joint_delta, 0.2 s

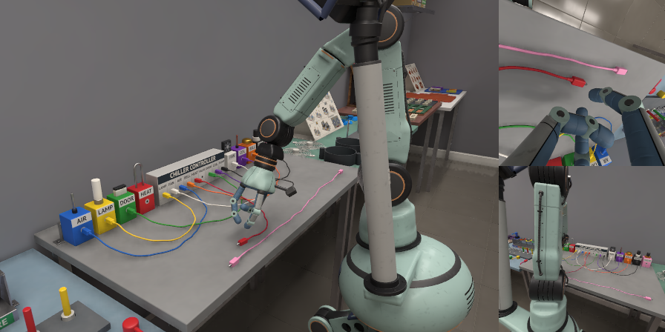R joints -26 -8 142 38 25 -86, 245 221 882, 9 42 -90, 18 89 43, 29, tips 0 28 102, 17 10 147, -17 10 147. Torso joints 149. Base. Camera -253 933 1354, 53 -77 -34, -82 -57 1

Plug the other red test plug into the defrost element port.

R501506504514493484499t500500499i500500500m500500499
